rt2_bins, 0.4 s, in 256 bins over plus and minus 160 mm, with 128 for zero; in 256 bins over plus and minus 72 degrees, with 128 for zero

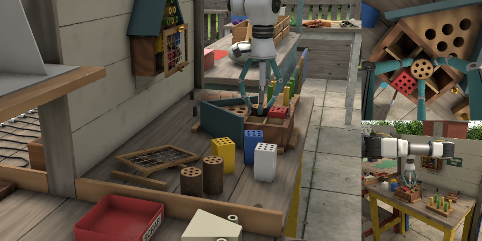R 405 -285 941, 0 0 -100, -21 -98 0, 39, tips 0 -25 199, 23 14 199, -23 13 199. Base. Camera 738 821 1310, -9 -94 -34, -99 10 -2

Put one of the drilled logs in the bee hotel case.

0 128 128 124 128 128 128 219 128 128 128 129 128 128 128 128 128 128 128 128
